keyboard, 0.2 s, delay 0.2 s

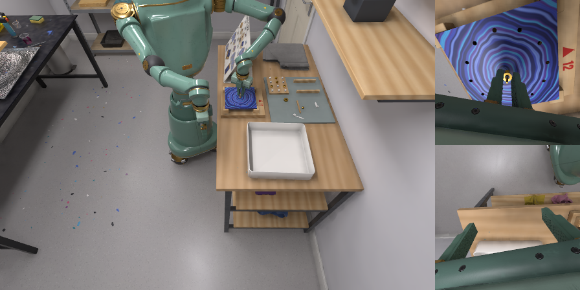R -77 784 659, 0 100 0, -17 0 99, 110. L 121 915 1015, 0 100 1, 88 1 -48, 14. Base. Camera 1797, -1 82 58, 100 2 0

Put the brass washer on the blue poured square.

L> a1 f4 s1 x4
